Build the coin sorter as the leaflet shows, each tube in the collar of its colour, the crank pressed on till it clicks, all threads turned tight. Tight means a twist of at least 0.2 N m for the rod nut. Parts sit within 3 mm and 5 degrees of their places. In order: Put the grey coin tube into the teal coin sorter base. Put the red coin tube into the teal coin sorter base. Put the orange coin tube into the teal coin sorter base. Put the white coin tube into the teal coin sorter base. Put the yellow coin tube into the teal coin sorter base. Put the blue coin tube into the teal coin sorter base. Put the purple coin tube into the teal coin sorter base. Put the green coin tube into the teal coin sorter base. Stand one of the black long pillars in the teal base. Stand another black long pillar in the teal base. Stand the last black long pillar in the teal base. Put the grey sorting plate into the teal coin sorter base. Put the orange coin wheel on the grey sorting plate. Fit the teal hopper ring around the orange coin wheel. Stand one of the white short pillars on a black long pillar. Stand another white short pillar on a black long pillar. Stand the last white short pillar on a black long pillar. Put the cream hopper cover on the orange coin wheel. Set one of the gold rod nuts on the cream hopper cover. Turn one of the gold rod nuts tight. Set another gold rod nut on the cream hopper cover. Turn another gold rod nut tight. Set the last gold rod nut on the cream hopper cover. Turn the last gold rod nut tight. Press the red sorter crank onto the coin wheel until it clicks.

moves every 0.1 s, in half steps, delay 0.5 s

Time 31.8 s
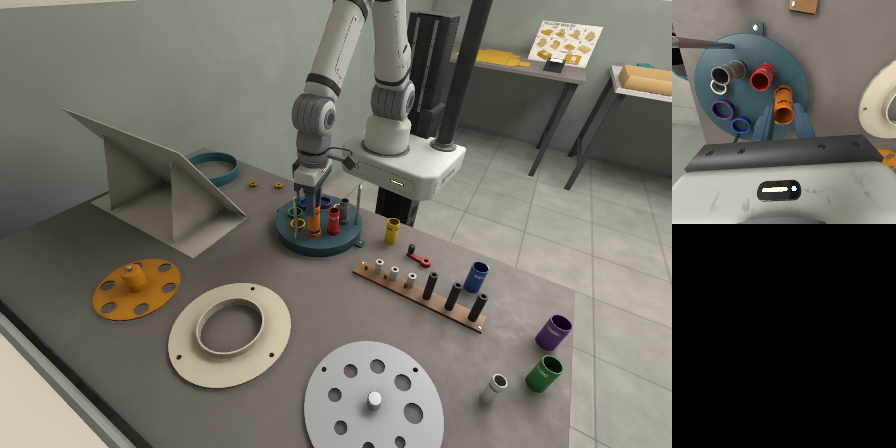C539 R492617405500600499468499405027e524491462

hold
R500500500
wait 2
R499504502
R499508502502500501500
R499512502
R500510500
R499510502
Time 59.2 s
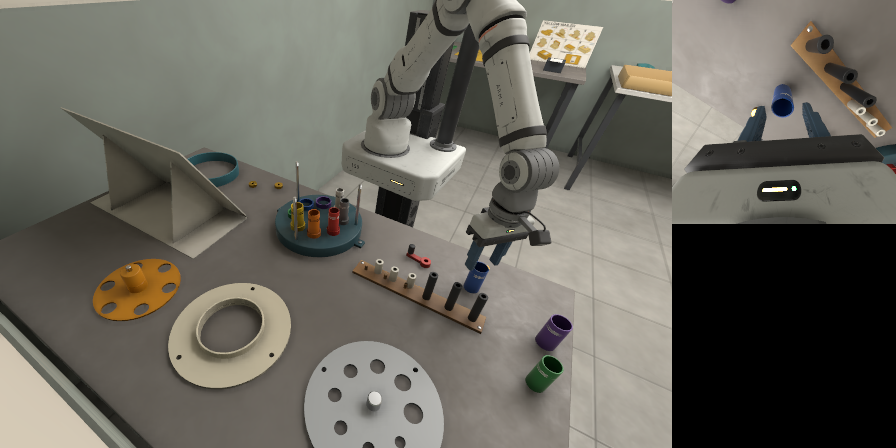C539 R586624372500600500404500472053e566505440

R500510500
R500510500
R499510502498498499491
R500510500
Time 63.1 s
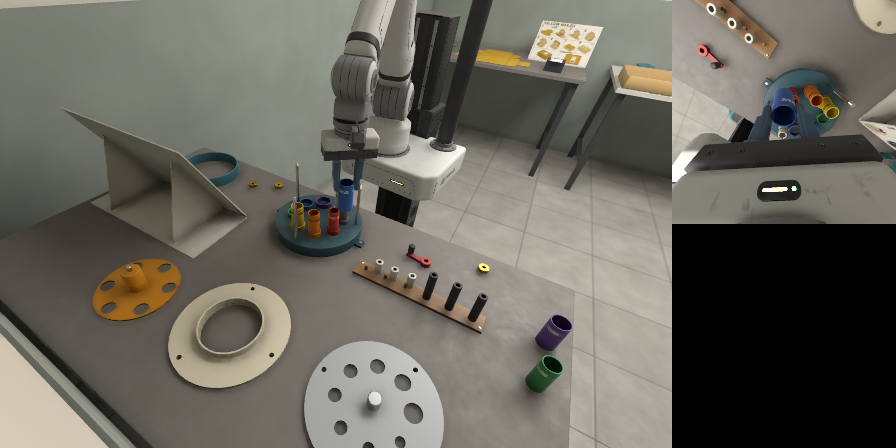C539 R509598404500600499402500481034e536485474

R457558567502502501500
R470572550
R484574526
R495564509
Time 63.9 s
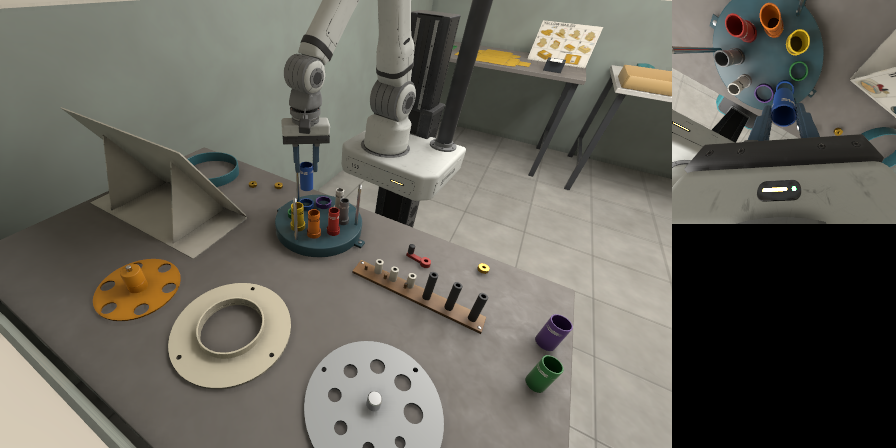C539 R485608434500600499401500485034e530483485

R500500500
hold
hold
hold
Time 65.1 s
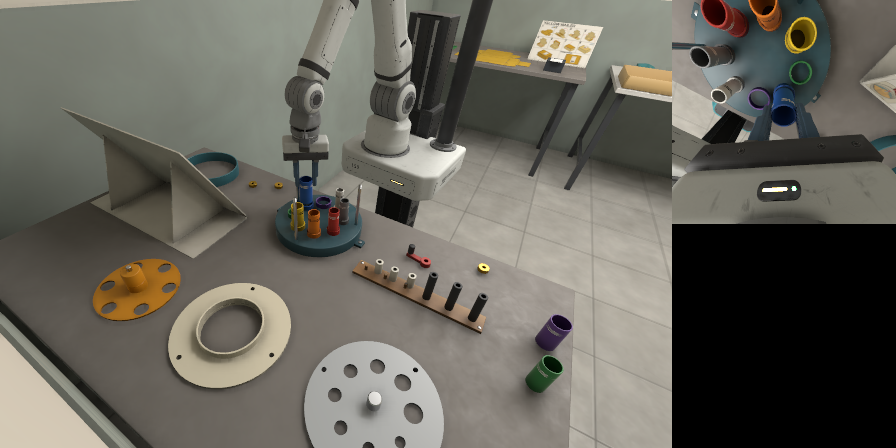C539 R485618435500600500401499485034e524485478

R500510500
R500510500
R502510501
R500508500
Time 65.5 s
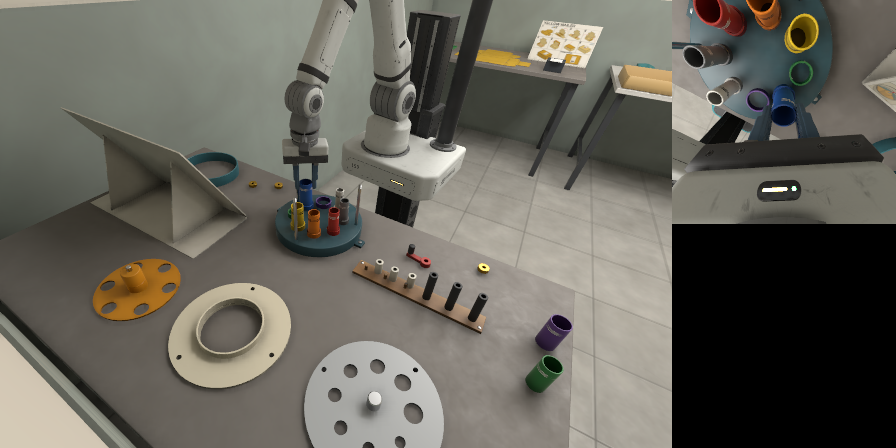C539 R485620435500600500401500485034e522486477

R500504500
hold
hold
R500500500
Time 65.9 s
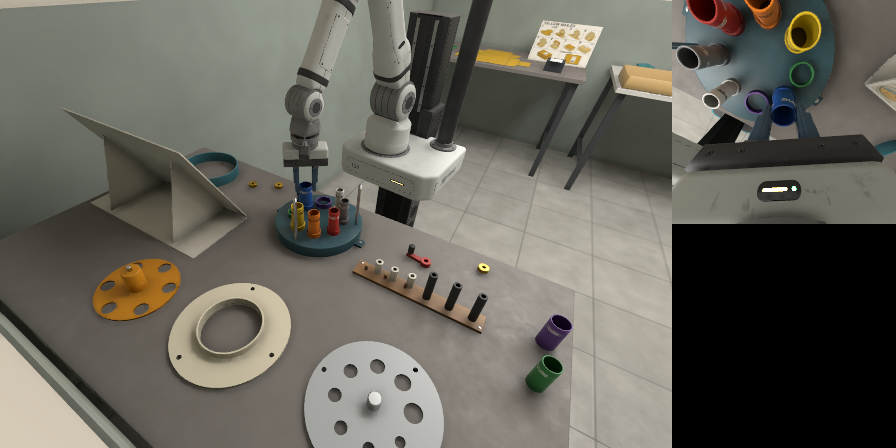C539 R485622435500600500401500485034e521487475

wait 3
R500500500500500500510
R500500500500500500506
hold
hold
R500494500
R500482500
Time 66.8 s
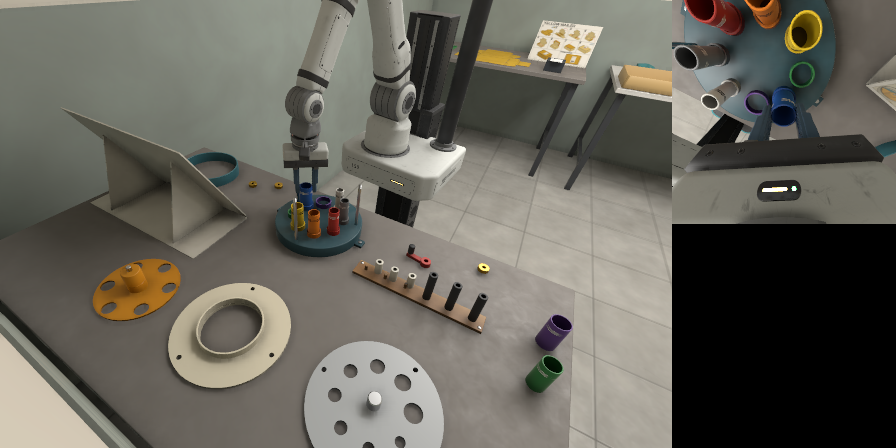C539 R485623435500600500401499485034e520487475

R502466497
R508448486
R518436471500496500514
R531436449500492500500
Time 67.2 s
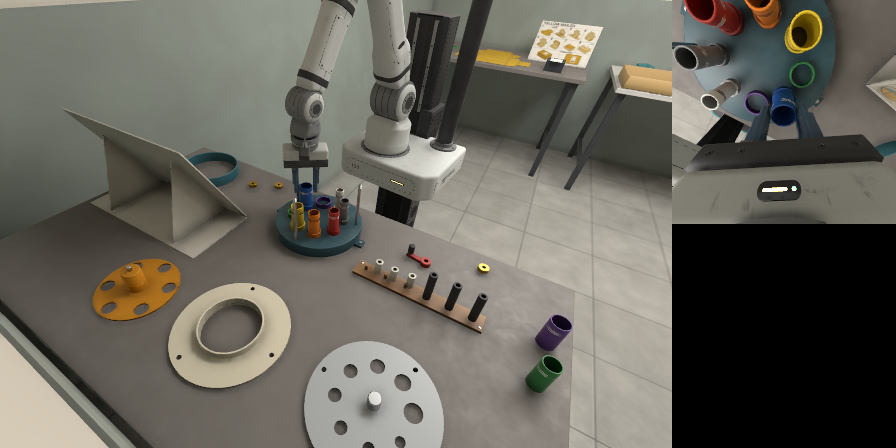C539 R485623435500600500401500485040e520487475

R545448429500490500500
R556464417501488498500
R559480414501486498500
R564496415500486500500
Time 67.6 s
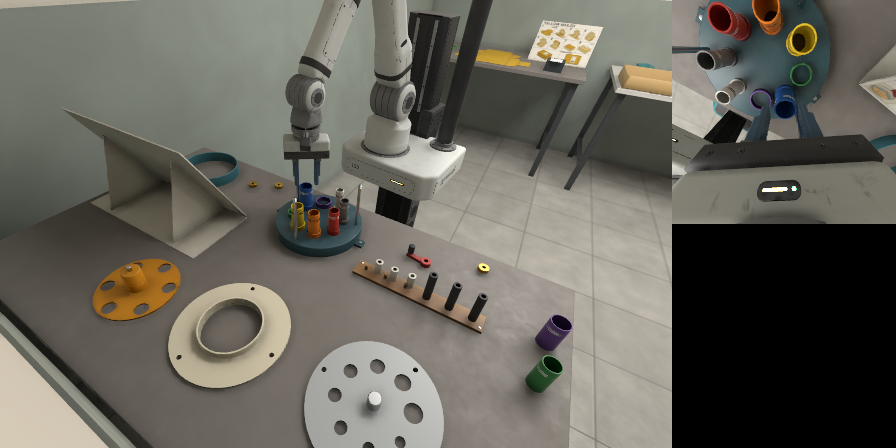C539 R486614433499600500401499485040e525485479

R567506414498486499500
R568512415498486499500
R569512418498484499500
R572514420498484499500
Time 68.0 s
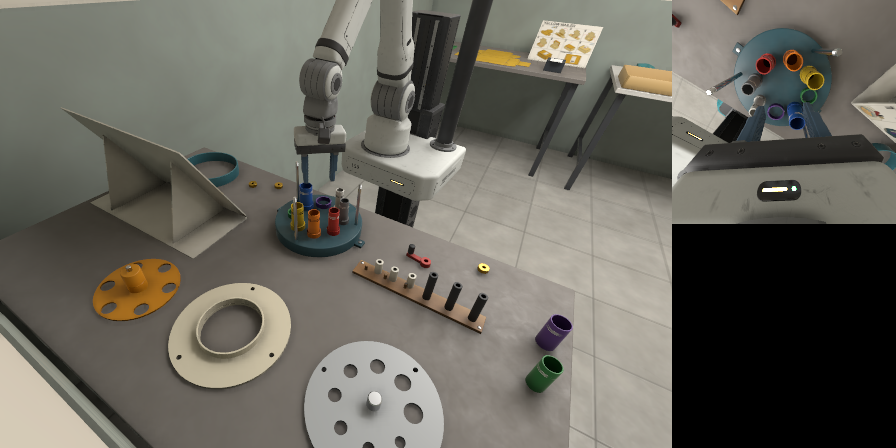C539 R495605420499600500402499478054e531484479

R576514422498486499500
R576514425500486500500
R580514427500486500500
R581514428498486499500
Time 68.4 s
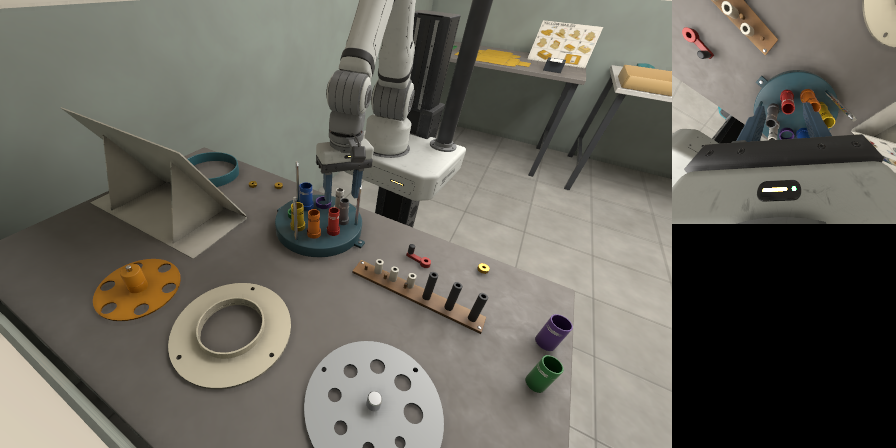C539 R510606400499600500406499467054e534486469

R584516432499484497500
R585514434499484497500
R586514435498486499500
R589514439500486500500
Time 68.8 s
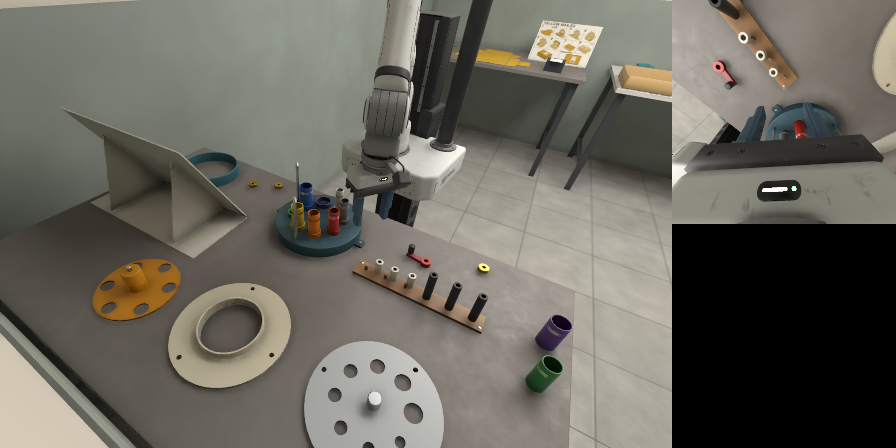C539 R526608384499600500410499457054e538491458

R589514442500486500500
R591514443498486499500
R593512447498486499500
R596512451498486499500
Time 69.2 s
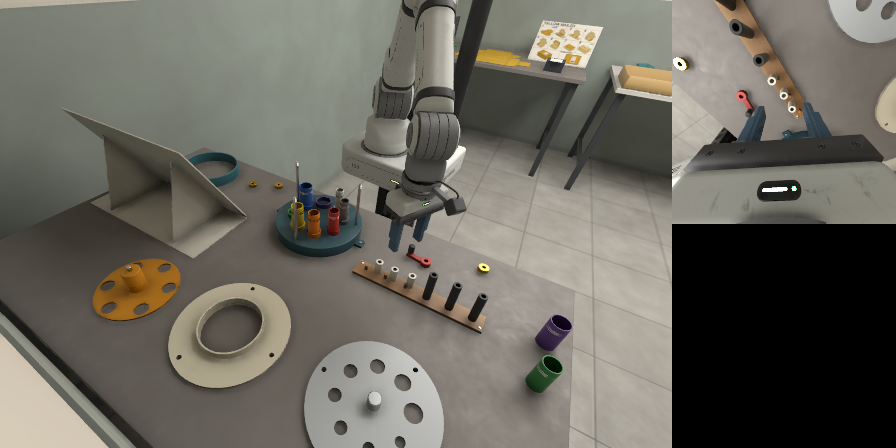C539 R544611370500600500415500447054e545497447

R597512452498484499500
R598510454500484500500
R599510457500486500500
R600512458498486499500
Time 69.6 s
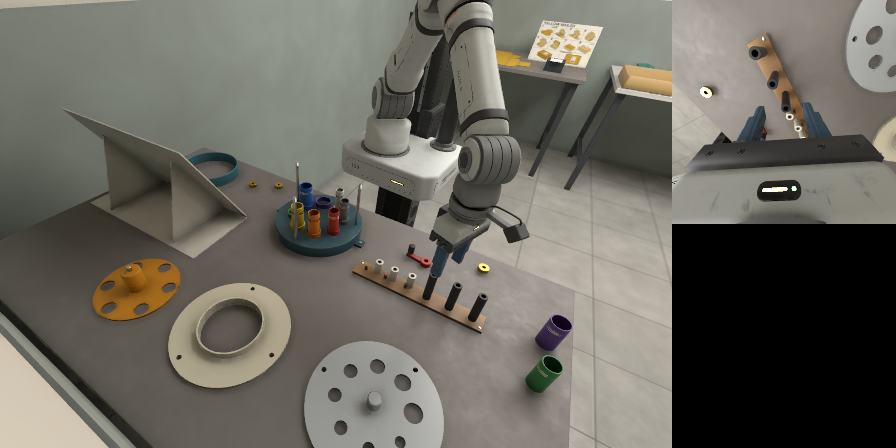C539 R563614358500600500421500439054e553505438

R598512462498486499500
R594512468500488500500
R585512472501490498500
R569512479499490497500
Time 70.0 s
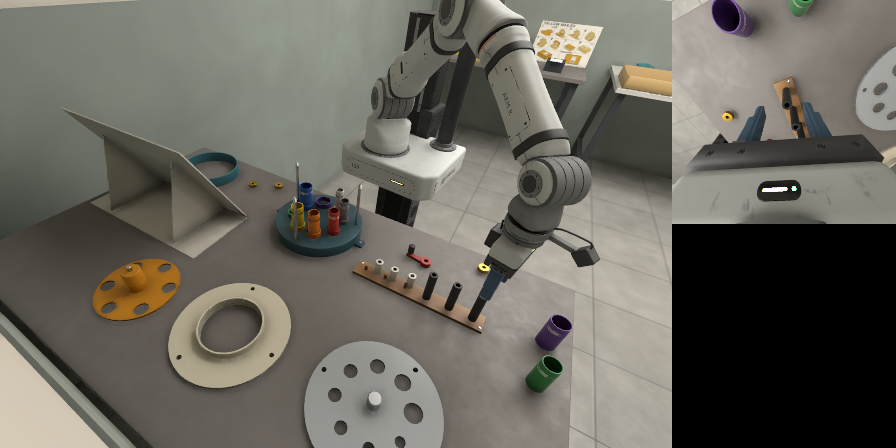C539 R584617348499600500428500431054e563514430

R549514485498492499500
R526518492
R511518497
R501510498
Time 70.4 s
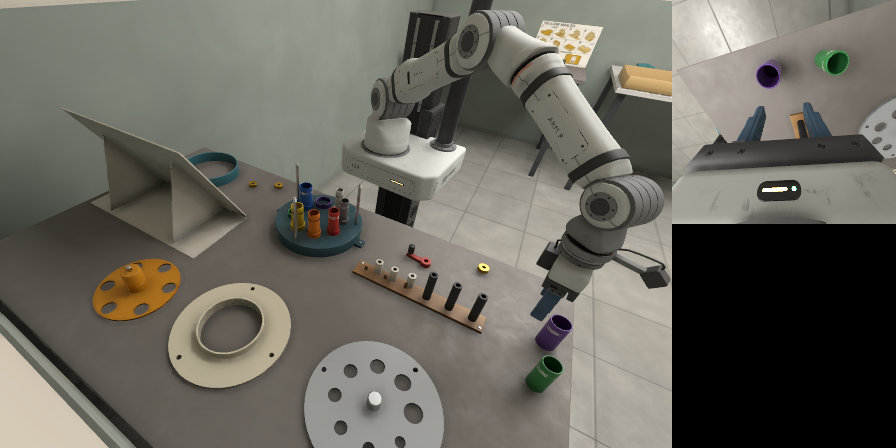C539 R604619341499600500435500424054e574526424

hold
hold
hold
hold
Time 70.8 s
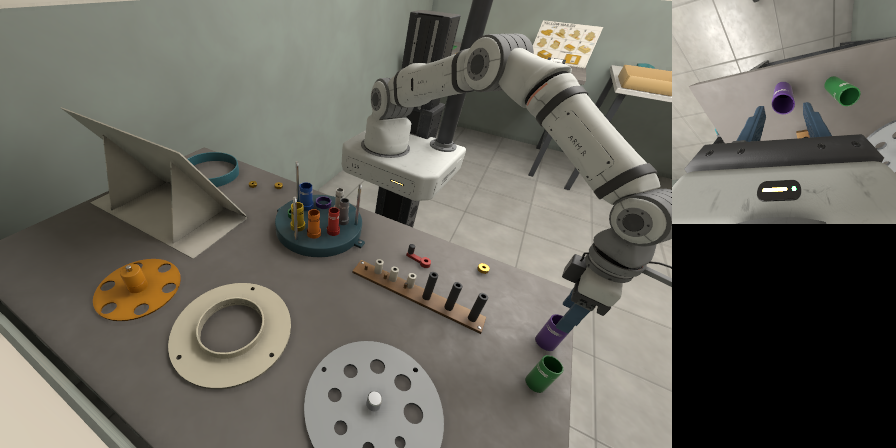C539 R613622339500600500438500421054e580534421

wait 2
R500502500
R499506502
R501510503
R501510503
R500512500
R500512500
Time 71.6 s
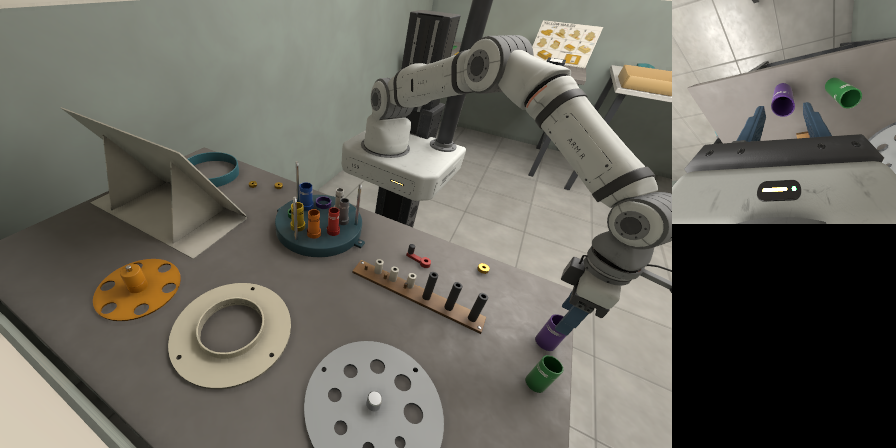C539 R613623338500600500438500421054e580535421

R500512500
R500510500
R500510500
R500510500
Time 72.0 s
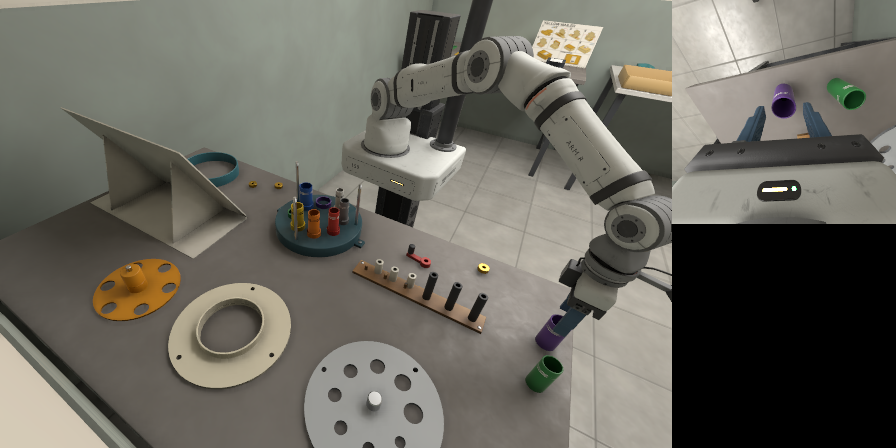C539 R613625339500600500438500421054e580535420

R500510500500500500491
R500510500
R500508500
R500506500
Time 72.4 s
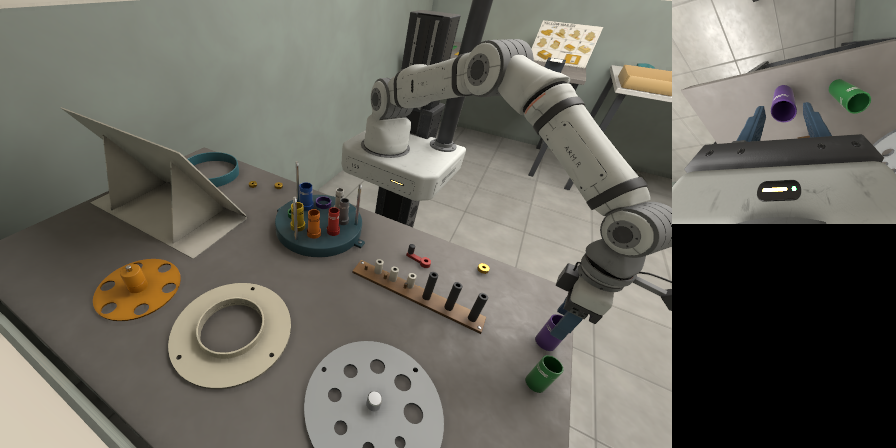C539 R613628339500600500438500421054e580537420

R500502500
hold
R500498500500500500460
R500498500500500500460
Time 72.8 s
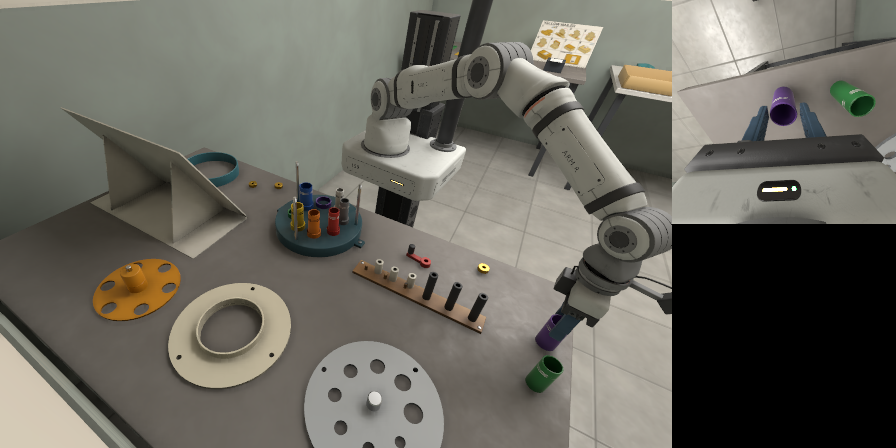C539 R613630339500600500438500421045e581538419

R500500500500500500460
hold
R500500500500500500464
hold
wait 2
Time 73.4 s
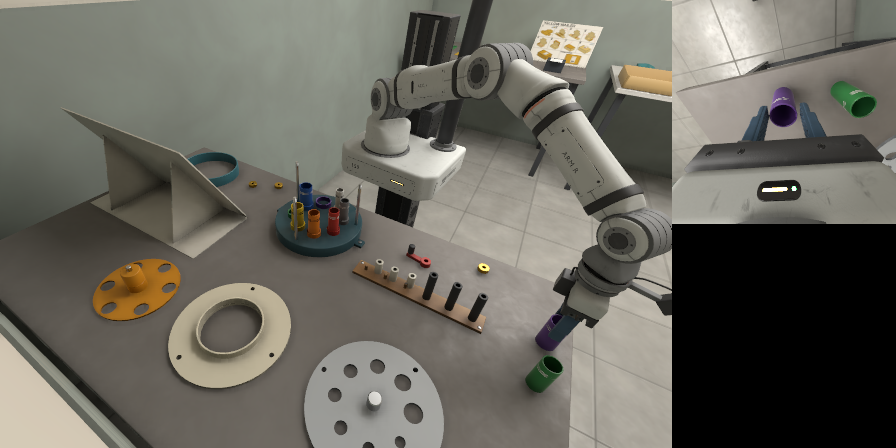C539 R613631339500600500438500421045e581538419

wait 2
R499486502
R493470507500504500500
R475460522500514500500
R454458540500526500500
R436460555500538500500
R427460566500546500500
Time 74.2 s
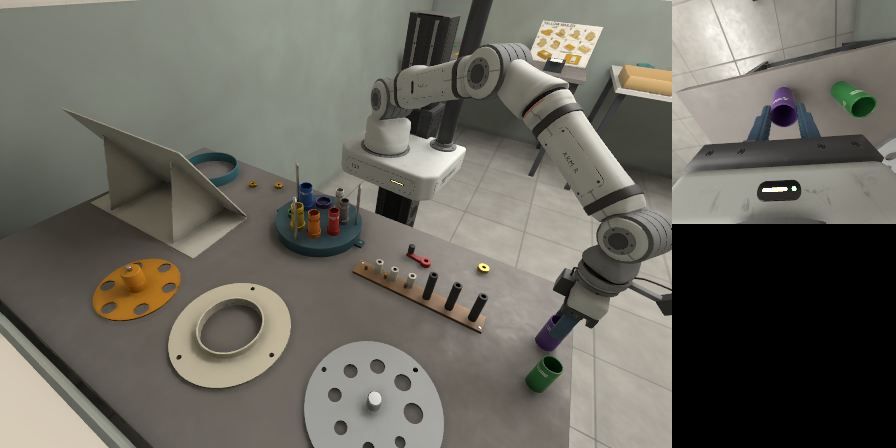C539 R613631339500600500438500421036e581538419

R421464569502548501500
R420466570502548501500
R420466570502548501500
R421464571500548500500
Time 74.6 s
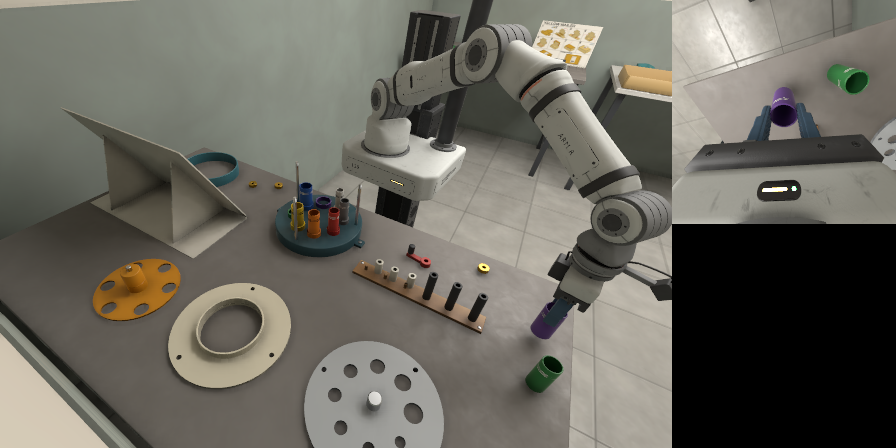C539 R610625341500600500433500426036e577529423

R420464570500548500500
R420464570502548501500
R421462569502548501500
R422460570502548501500
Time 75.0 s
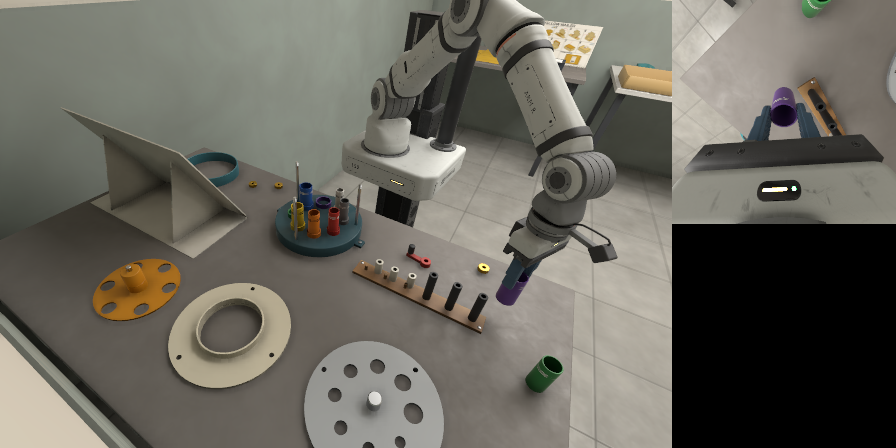C539 R592616356500600500411500455036e568511434

R422458570500548500500
R421460569500546500500
R422460567502546501500
R422460567502548501500
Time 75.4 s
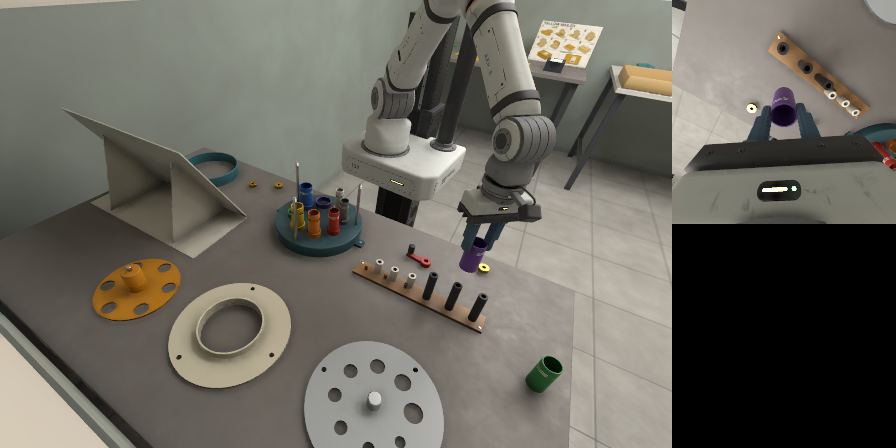C539 R575609371500600499401500489036e559498447

R422458567502548501500
R421458569502548501500
R421460569502548501500
R422462567500548500500
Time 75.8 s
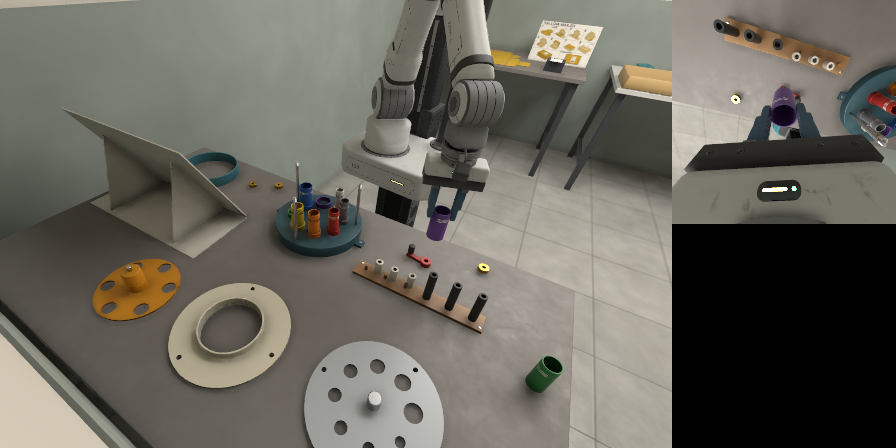C539 R559601386501600499403501523036e551488463

R421462569502546501500
R421464569501546503500
R419466568501548503500
R418470569502550501500
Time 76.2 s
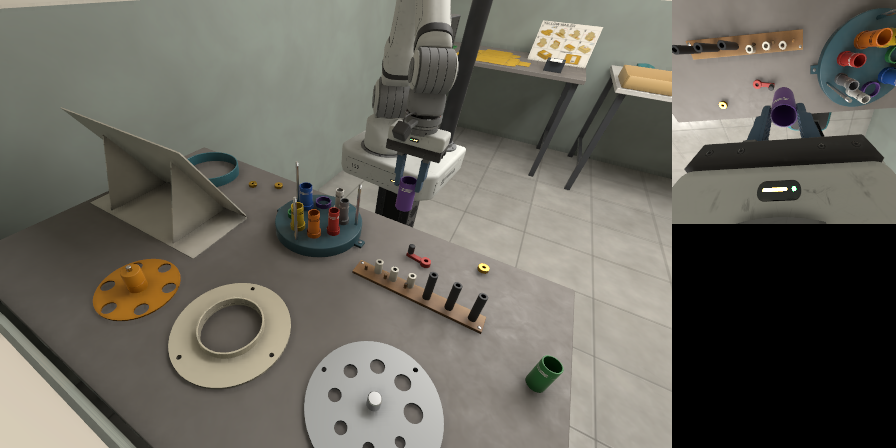C539 R542592400501600499417501555036e545483478

R417482571502550501500
R418498569502550501500
R423524565502546501500
R430550558502540501500
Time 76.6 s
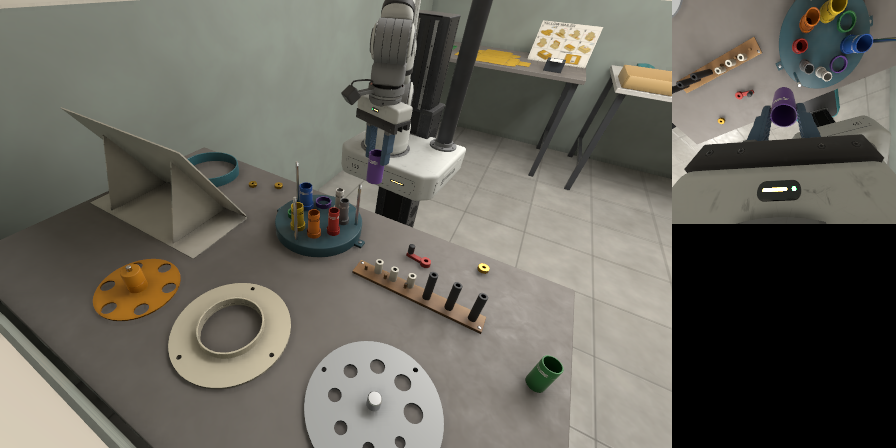C539 R525584414501600499440501580036e544480494

R451578538501528503500
R474596519501514503500
R490602505
R496598500500500500500
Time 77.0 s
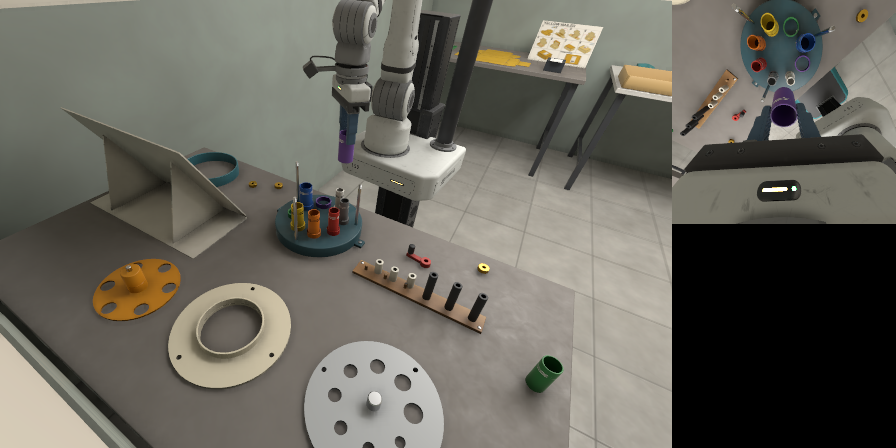C539 R508581429501600499473501596036e546479503

R500582500
R502564501
R500544500
R500530500
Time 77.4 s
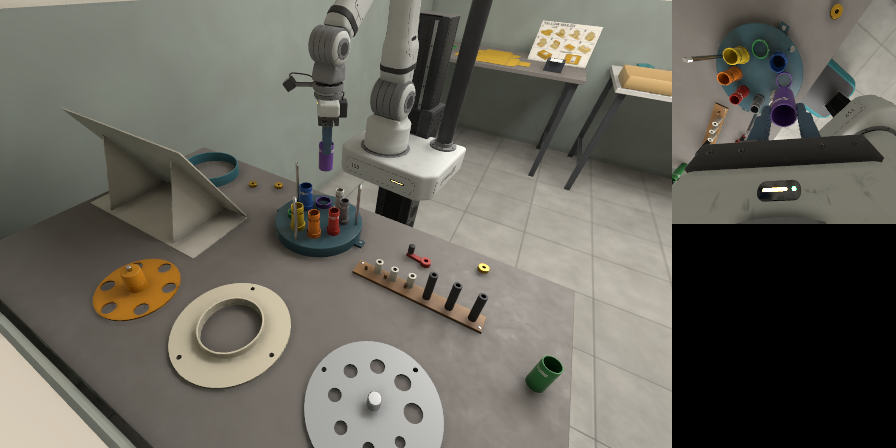C539 R498596438500600499494501600036e542480497

R500516500
hold
hold
hold
